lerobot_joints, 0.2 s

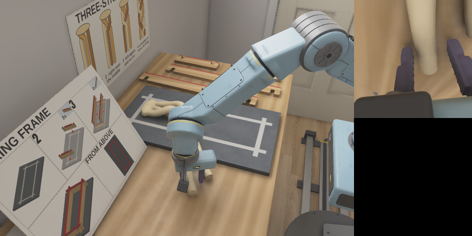R joints -39 53 -9 80 -6 56 74, 567 336 24, 0 -1 -100, -88 -48 0, 38. Torso joints 498. Base. Camera 387 884 687, 27 -74 -62, -94 -35 0
{"j1.pos": -38.6, "j2.pos": 52.6, "j3.pos": -8.6, "j4.pos": 80.2, "j5.pos": -6.3, "j6.pos": 56.2, "j7.pos": 74.1, "grip.pos": 53, "t1.pos": 498.3, "forward.pos": 0.0, "left.pos": 0.0, "turn_left.pos": 0.0}

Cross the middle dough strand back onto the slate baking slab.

{"j1.pos": -38.1, "j2.pos": 53.2, "j3.pos": -8.4, "j4.pos": 81.3, "j5.pos": -5.4, "j6.pos": 53.8, "j7.pos": 74.4, "grip.pos": 53, "t1.pos": 498.4, "forward.pos": 0.0, "left.pos": 0.0, "turn_left.pos": 0.0}
